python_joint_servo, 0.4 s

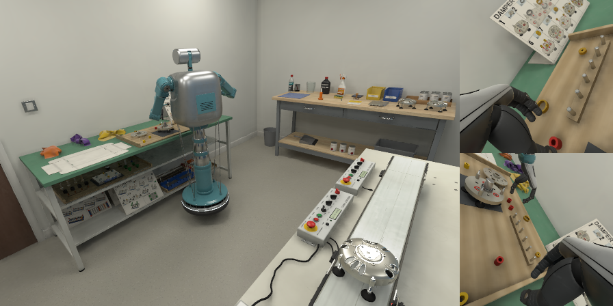R joints 21 54 -23 114 66 -65 -13, 429 -264 168, 0 0 -100, 70 71 0, 12, tips 15 27 125, 15 66 126, 6 43 74. L joints 31 12 -31 94 15 -80 19, 514 110 110, -7 1 -100, -97 25 7, 53, tips 15 -13 124, 24 -81 125, 6 -81 125. Torso joints 411. Base. Camera -1754 1025 739, 72 -56 -41, -63 -78 -4
right.servo_j([0.358, 0.947, -0.396, 1.983, 1.152, -1.138, -0.234])
right.gripper.move(0.012)
right.move_thumb(0.015, 0.027, 0.125)
right.move_index(0.015, 0.066, 0.126)
right.move_middle(0.006, 0.043, 0.074)
left.servo_j([0.539, 0.210, -0.548, 1.636, 0.261, -1.390, 0.330])
left.gripper.move(0.053)
left.move_thumb(0.015, -0.013, 0.124)
left.move_index(0.024, -0.081, 0.125)
left.move_middle(0.006, -0.081, 0.125)
torso.move(0.411)
base.move(0.000, 0.000, 0.000)

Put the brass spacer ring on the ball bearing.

right.servo_j([0.358, 0.948, -0.395, 1.984, 1.154, -1.137, -0.234])
left.servo_j([0.771, 0.125, -0.691, 1.136, 0.275, -1.069, 0.420])
left.move_thumb(0.016, -0.013, 0.124)
